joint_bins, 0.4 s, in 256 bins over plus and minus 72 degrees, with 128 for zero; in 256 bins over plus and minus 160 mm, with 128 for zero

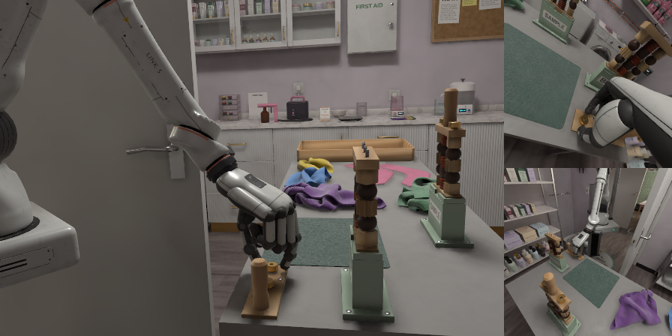R joints 31 21 130 -110 23 125, 479 -322 833, 1 -2 -100, 45 -89 2, 20, tips 21 38 176, 22 96 178, 9 62 105, -14 57 94, -31 55 85. Torso joints 526. Base. Camera -71 -904 1187, 65 74 -20, 74 -67 -5

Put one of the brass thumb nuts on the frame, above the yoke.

128 129 128 126 128 130 37 128 128 128 128 128 128 128 128 128 128 128 128 128 128 128 128 128 128 128
